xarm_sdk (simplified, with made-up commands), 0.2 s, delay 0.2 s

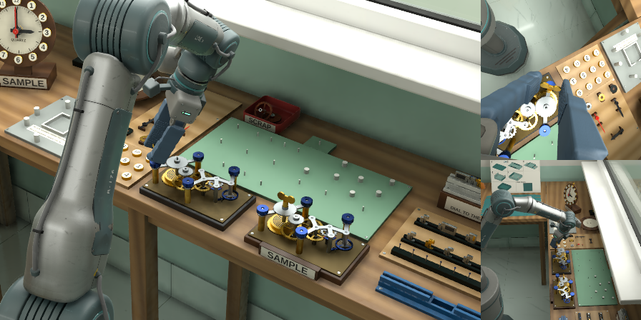R 568 91 82, -13 40 -91, 87 49 9, 34. Base. Camera -617 -439 934, 79 24 -56, 32 -95 5
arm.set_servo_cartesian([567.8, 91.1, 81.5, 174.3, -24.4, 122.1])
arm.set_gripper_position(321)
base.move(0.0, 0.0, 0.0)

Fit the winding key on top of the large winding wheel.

arm.set_servo_cartesian([568.2, 89.5, 81.1, 174.3, -42.2, 121.7])
arm.set_gripper_position(249)
base.move(-0.2, 0.0, 0.0)
